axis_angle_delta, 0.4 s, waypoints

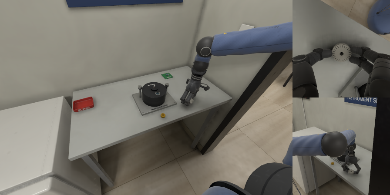R 623 -439 13, -1 -1 -100, -53 85 0, 46, tips 0 -36 161, 15 33 160, -15 33 160. Base. Head -13 43. Camera 136 -27 570, 71 -17 -68, -23 -97 0

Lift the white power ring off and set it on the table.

position: 0.0 0.0 -0.2; rotation: 0.20 -0.82 0.53 0.3; gripper: 5.1; thumb: 0.0 -0.3 0.5; index: 0.0 0.3 0.3; middle: 0.0 0.3 0.3
base: 0.0 0.0 0.0
